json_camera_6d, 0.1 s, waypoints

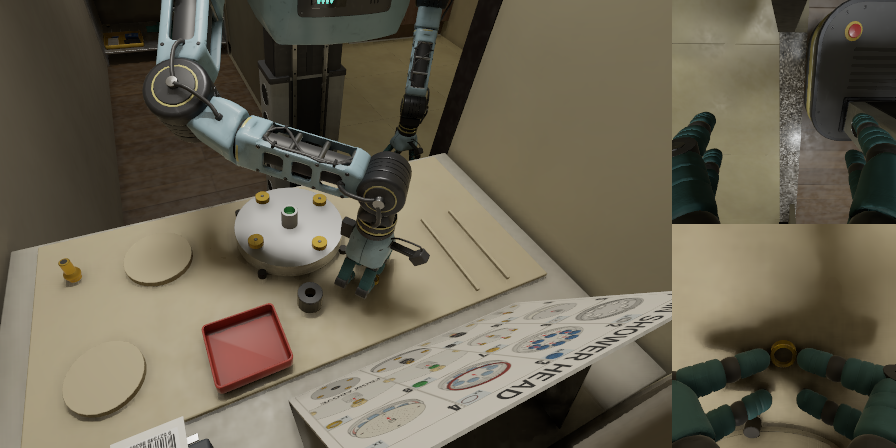R 49 96 675, -8 68 73, -47 62 -63, 18, tips 19 -17 108, 19 17 109, -19 17 109, -19 -17 109. L 211 -198 1282, -8 68 73, -91 25 -33, 112, tips 19 66 131, 19 -66 131, -19 -66 131, -19 66 131. Base. Camera 1358, 8 -68 -73
{"right": {"position": [0.049, 0.096, 0.675], "rotation": [0.879, 0.392, -0.273, -0.471, 0.616, -0.632], "gripper": 0.018, "thumb": [0.019, -0.017, 0.108], "index": [0.019, 0.017, 0.109], "middle": [-0.019, 0.017, 0.109], "ring": [-0.019, -0.017, 0.109]}, "left": {"position": [0.211, -0.198, 1.282], "rotation": [0.409, 0.690, -0.597, -0.909, 0.249, -0.335], "gripper": 0.112, "thumb": [0.019, 0.066, 0.131], "index": [0.019, -0.066, 0.131], "middle": [-0.019, -0.066, 0.131], "ring": [-0.019, 0.066, 0.131]}, "base": [0.000, 0.000, 0.000]}

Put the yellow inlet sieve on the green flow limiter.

{"right": {"position": [0.049, 0.096, 0.675], "rotation": [0.879, 0.393, -0.271, -0.470, 0.615, -0.633], "gripper": 0.007, "thumb": [0.019, -0.012, 0.108], "index": [0.019, 0.011, 0.109], "middle": [-0.019, 0.011, 0.109], "ring": [-0.019, -0.011, 0.109]}, "left": {"position": [0.210, -0.199, 1.282], "rotation": [0.409, 0.689, -0.598, -0.909, 0.250, -0.334], "gripper": 0.112, "thumb": [0.019, 0.066, 0.131], "index": [0.019, -0.066, 0.131], "middle": [-0.019, -0.066, 0.131], "ring": [-0.019, 0.066, 0.131]}, "base": [0.000, 0.000, 0.000]}
